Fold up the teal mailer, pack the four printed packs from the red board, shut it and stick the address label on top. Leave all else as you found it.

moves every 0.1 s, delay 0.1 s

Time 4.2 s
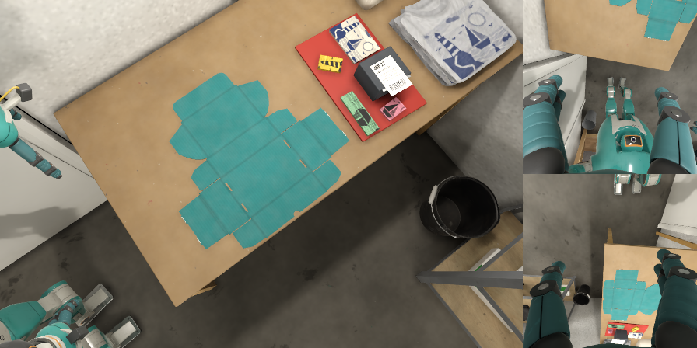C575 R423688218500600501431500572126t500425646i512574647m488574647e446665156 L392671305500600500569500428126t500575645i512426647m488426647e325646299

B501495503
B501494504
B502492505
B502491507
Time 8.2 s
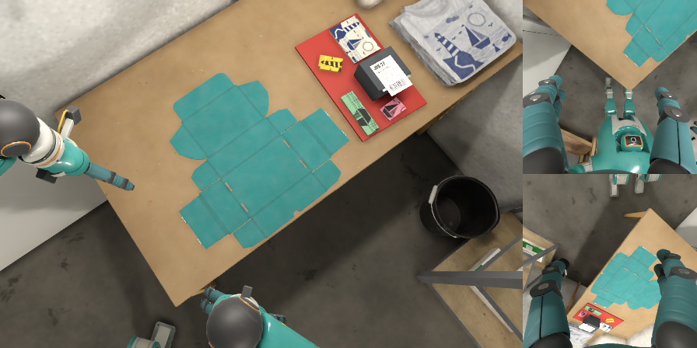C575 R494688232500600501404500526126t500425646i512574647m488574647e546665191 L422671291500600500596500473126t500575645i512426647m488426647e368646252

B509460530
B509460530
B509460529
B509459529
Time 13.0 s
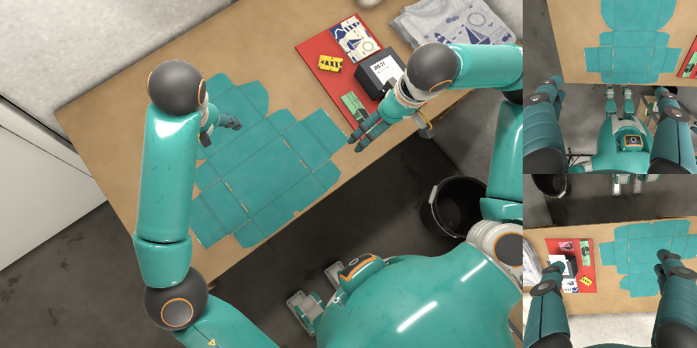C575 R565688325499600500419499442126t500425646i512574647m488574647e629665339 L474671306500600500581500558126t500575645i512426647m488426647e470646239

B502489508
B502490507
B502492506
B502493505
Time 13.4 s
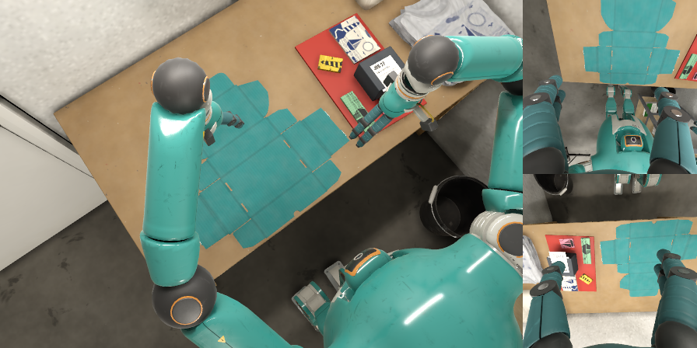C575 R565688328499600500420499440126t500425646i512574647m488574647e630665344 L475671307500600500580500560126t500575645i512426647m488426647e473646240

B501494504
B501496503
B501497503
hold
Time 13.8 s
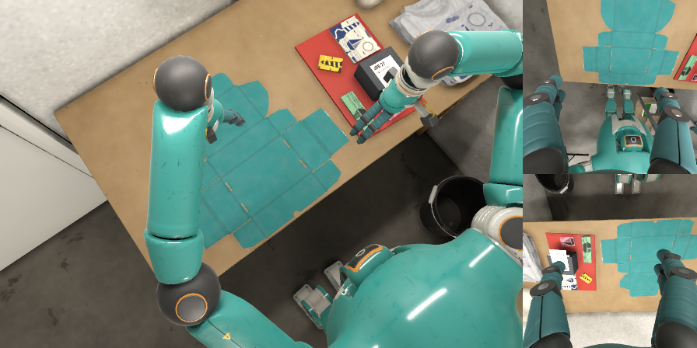C575 R566688330499600500421499439126t500425646i512574647m488574647e630665346 L476671308500600500579500561126t500575645i512426647m488426647e474646241

hold
hold
hold
hold
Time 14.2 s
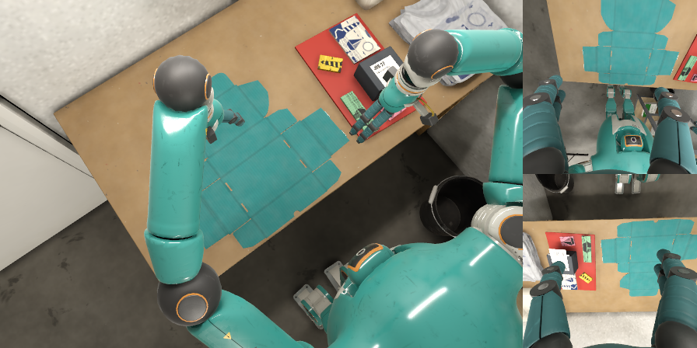C575 R565688330499600500421499438126t500425646i512574647m488574647e630665347 L475671308500600500579500561126t500575645i512426647m488426647e475646241

R498502502500500501500
R494504503500499502500
R490506505501498503500
R485508508501497505500
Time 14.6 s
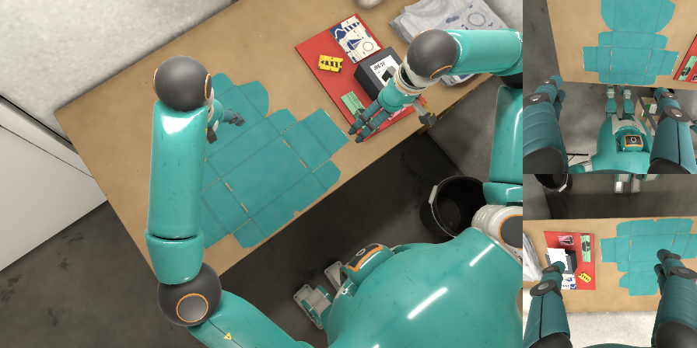C575 R564689331498600500422498438126t500425646i512574647m488574647e630666347 L475671308500600500579500561126t500575645i512426647m488426647e475646241

R482510511502496506500
R478513514503495507500
R475515516504493508500
R472516519505492510500e497512503
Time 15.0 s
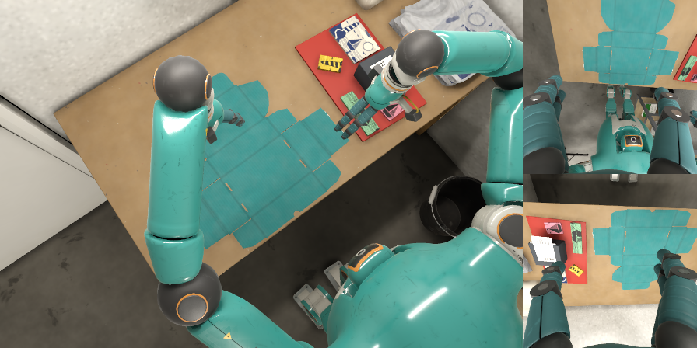C575 R555694336488599503427493432126t500425646i512574647m488574647e627671349 L475671308500600500579500561126t500575645i512426647m488426647e475646241

R469518522507492511500e498513503
R467520526509491511500e496515503
R466521528511489511500
R465523531513488511500
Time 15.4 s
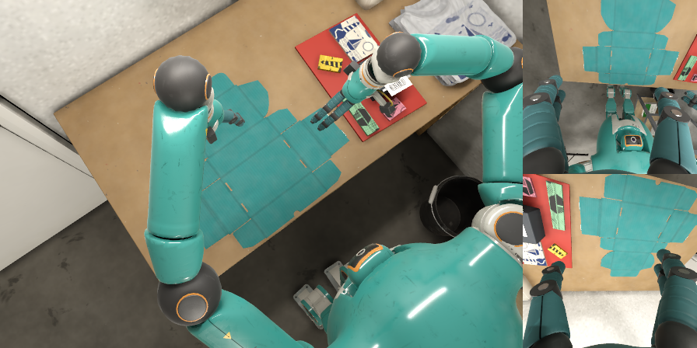C575 R540702347471595511438491422126t500425646i512574647m488574647e625677350 L475671308500600500579500561126t500575645i512426647m488426647e475646241

R465523533516486511500
R465523535519485511500
R466523536521484511500e497528501
R466521536524484510500e497531500
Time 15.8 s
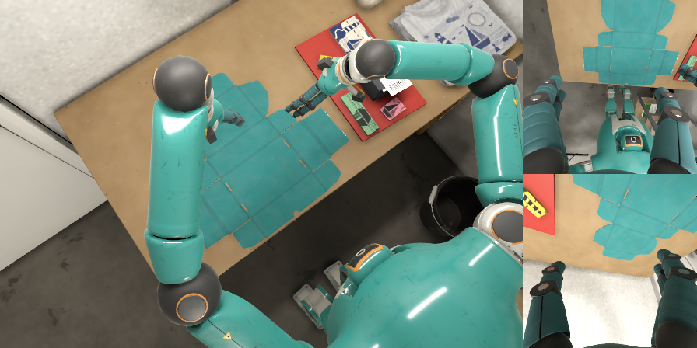C575 R526711359455586524455501411126t500425646i512574647m488574647e623684351 L475671308500600500579500561126t500575645i512426647m488426647e475646241

R467519536527483509500e497529499
R468516534530482509500e498528498
R469512529532482509500e499528498
R471506523533483509500e499525497
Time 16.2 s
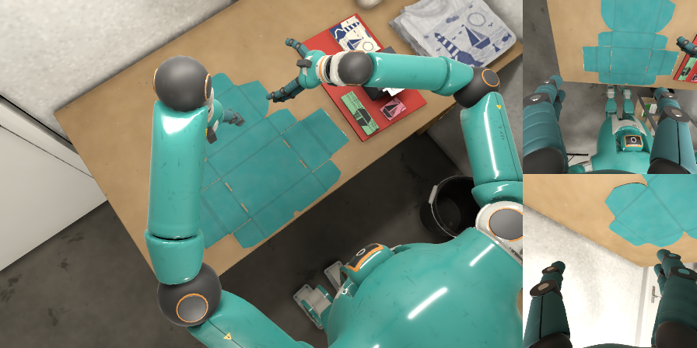C575 R509719377433562541479537409126t500425646i512574647m488574647e621699350 L475671308500600500579500561126t500575645i512426647m488426647e475646241

R473501517532483509500
R474494510531483510500
R476494502529483509500
R478493495528482509500
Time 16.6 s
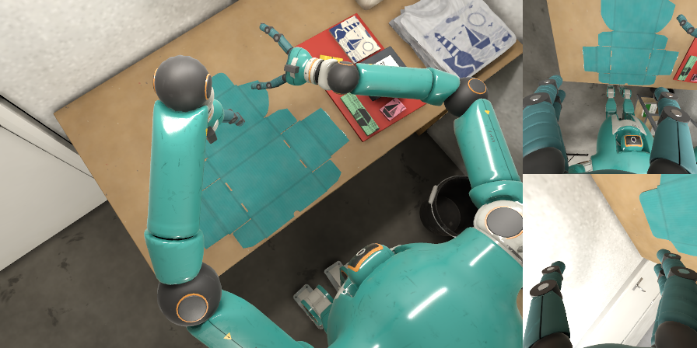C575 R498718383418535544491570429126t500425646i512574647m488574647e621706349 L475670308500600501579500561126t500575645i512426647m488426647e475646241

R481493489526481509500
R484495482525480507500
R487498476525479506500
R490502472524478505500
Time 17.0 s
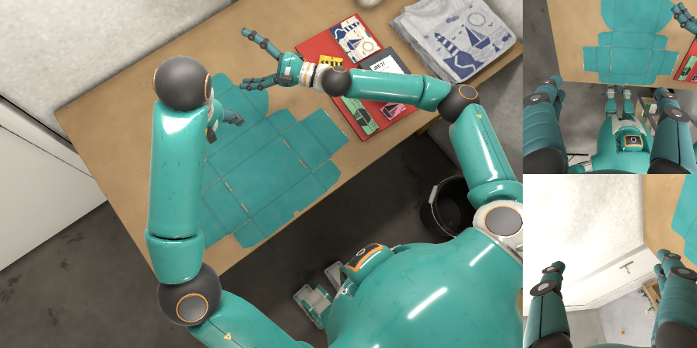C575 R490715377404509527497592460126t500425646i512574647m488574647e619711348 L475671308500600500579500561126t500575645i512426647m488426647e475646241

R493507469522477503500e495503499
R497509468521477501500e495503499
R501516467519476499500e495502499
R506519470518476496500e494499500
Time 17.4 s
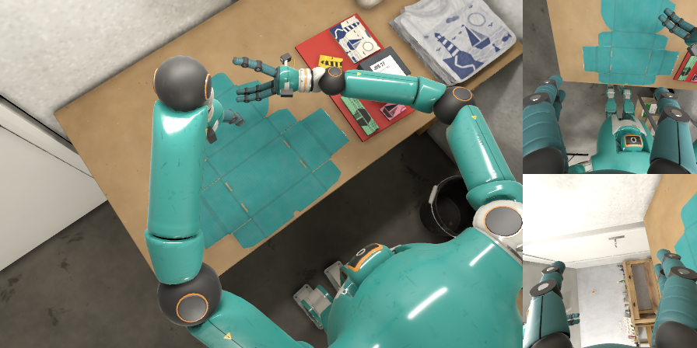C575 R487717363400500495500600493126t500425646i512574647m488574647e617712347 L475671308500600500579500561126t500575645i512426647m488426647e475646241

R509521474517477492500e494496500
R512524480515479489500e493494501
R515527487513482486500e493493501
R517527495512485483500e493493501
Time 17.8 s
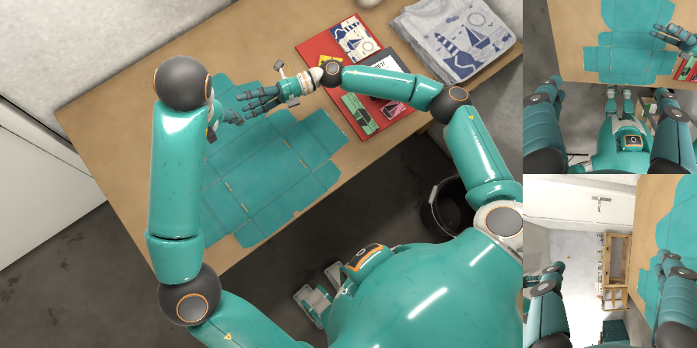C575 R492729350410518461510597523126t500425646i512574647m488574647e614711347 L475671308500600500579500561126t500575645i512426647m488426647e475646241

R518525501511489482500e493491501
R520525506509492481500e494491502
R521522511508494481500e494491502
R521521514508496481500e494493501
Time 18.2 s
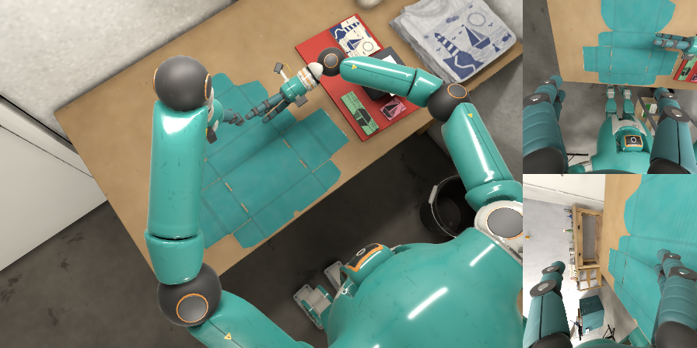C575 R500740351424544453527588538126t500425646i512574647m488574647e612708348 L475670308500600501579500561126t500575645i512426647m488426647e475646241

R520516516508498482500e495492501
R520514516507500483500e495492501
R520513516506501484500e496494500
R518510516505502486500e496494500
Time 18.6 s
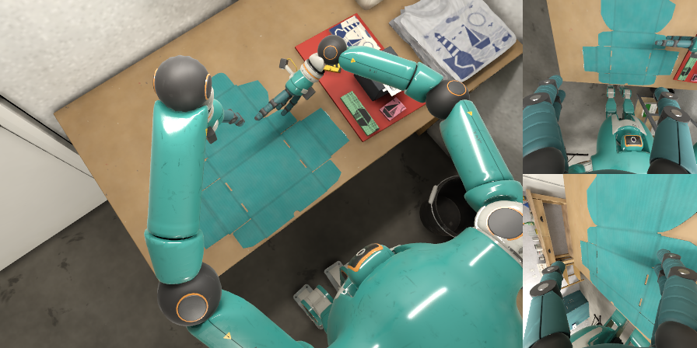C575 R509748358441568457548573549126t500425646i512574647m488574647e610705348 L475671308500600500579500561126t500575645i512426647m488426647e475646241

R516508514504502488500e497495501
R514506512504502490500e497496501
R512504510503501492500e498497500
R508502508503501494500e498497500
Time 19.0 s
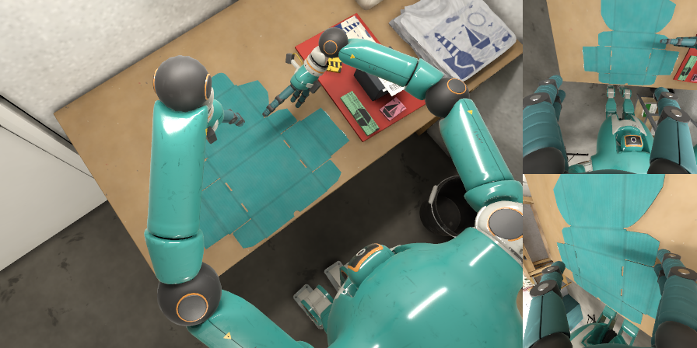C575 R518753365454582465563558552126t500425646i512574647m488574647e609703348 L475671308500600500579500561126t500575645i512426647m488426647e475646241

R506503505502501496500
hold
R501500501500500499500
R500500500
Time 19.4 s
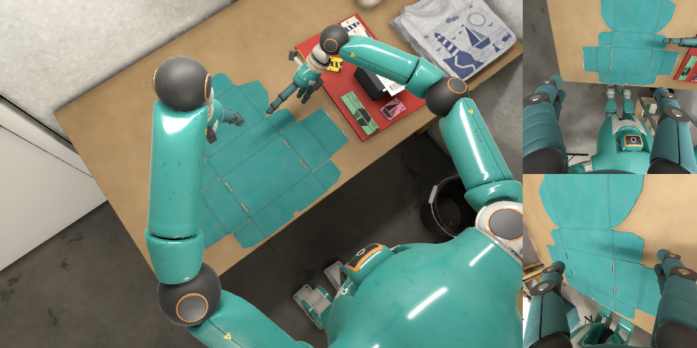C575 R520753367458585467566553553126t500425646i512574647m488574647e609702348 L475671308500600500579500561126t500575645i512426647m488426647e475646241

hold
hold
Rt500507500i500493500m500493500 L503513502e496501496
R499500499t500512500i500488500m500488500 L507527504e494499493
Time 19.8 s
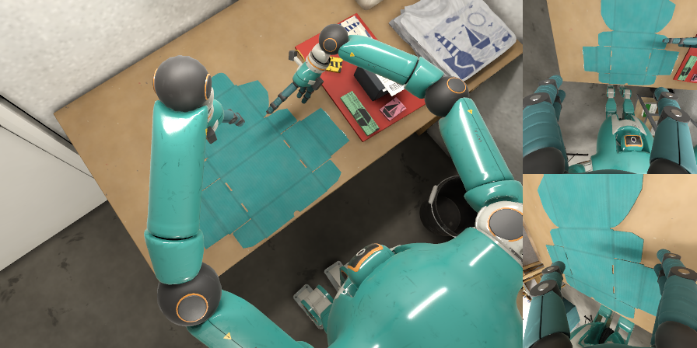C575 R520753367459585467566553553126t500425646i512574647m488574647e608702348 L475671308500600500579500561126t500575645i512426647m488426647e475646241

Rt500511500i500489500m500489500 L509538506e492504493
Rt500509499i500490499m500490499 L511545507
Rt500507500i500489500m500489500 L513554508
Rt500506500i500489500m500489500 L514556509
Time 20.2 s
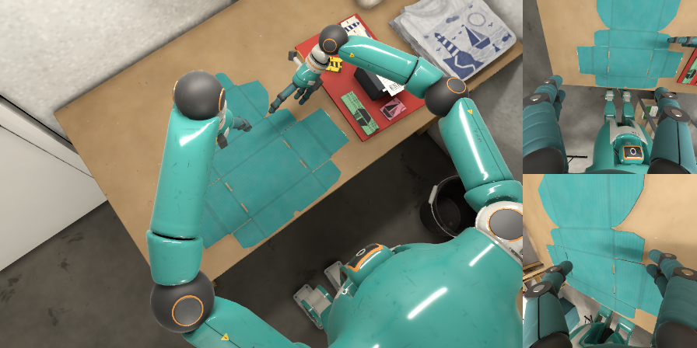C575 R520753367459585467566553553106t500437646i512561647m488561647e608702348 L479686310500600500579500561126t500575645i512426647m488426647e471649238

Rt500506500i500488500m500488500 L514558509500499500500
Rt500506500i500489500m500489500 L515559509
Rt500507500i500489500m500489500 L515559509
Rt500508500i500495500m500495500 L514558509
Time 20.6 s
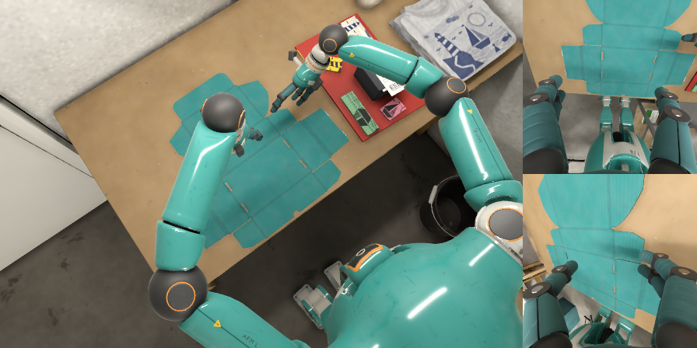C575 R520753367459585467566553553085t500445646i512547647m488547647e608702348 L486712314500600500579500562126t500575645i512426647m488426647e468660241

Rt500509500i500496500m500496500 L514558509
Rt500509500 L514556508
Rt500501500i500496500m500496500 L513550507
Rt500511499i500487499m500487499 L511543506
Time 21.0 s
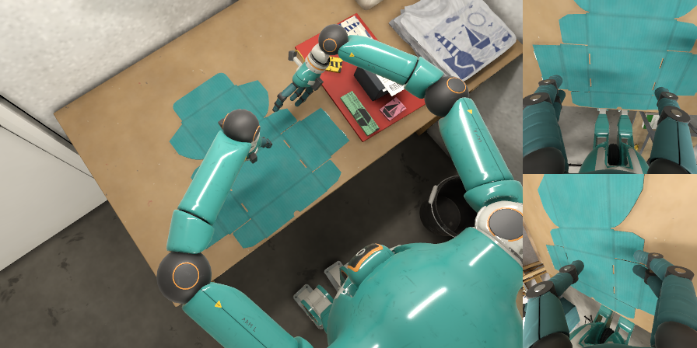C575 R520753367459585467566553553069t500455646i512541647m488541647e608702348 L492737318500600500579500562126t500575645i512426647m488426647e468672247

Rt500503500i500499500m500499500 L508534505
Rt500513498i500493499m500493499 L506525504
Rt500498500i500506500m500506500 L503512502
hold
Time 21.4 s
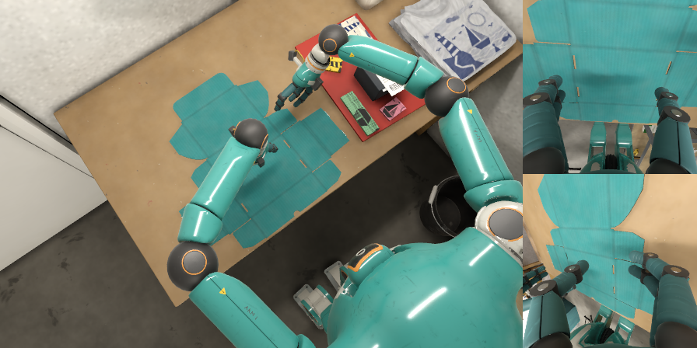C575 R520753367459585467566553553053t500464645i512534646m488534646e608702348 L496753320500600500579500562126t500575645i512426647m488426647e470681251

hold
hold
R503511498501501499500 L503513500
R506521497503501497500 L505527499
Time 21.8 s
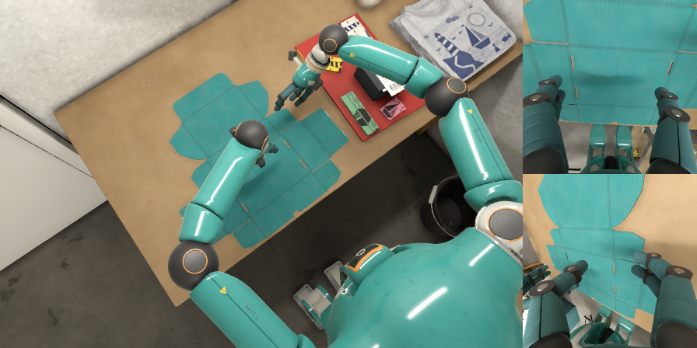C575 R520754367459585467566553553063t500459645i512539646m488539646e609703348 L496754320500600500579500562126t500575645i512426647m488426647e470682251

R506526497503500496500 L506534498
R504524498502500497500 L506533499500499501500
R502521497501500498500 L504529499
R501516499 L502522500500500500500
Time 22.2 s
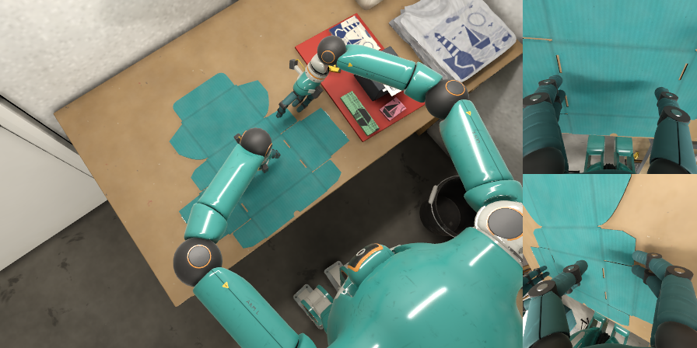C575 R522763366462588470569548554063t500459645i512540646m488540646e610706348 L499767320500600500578500562126t500575645i512426647m488426647e471688253

R500513500 L501517499
R500512500 L500514500
R500507500 L499508500
R500503500
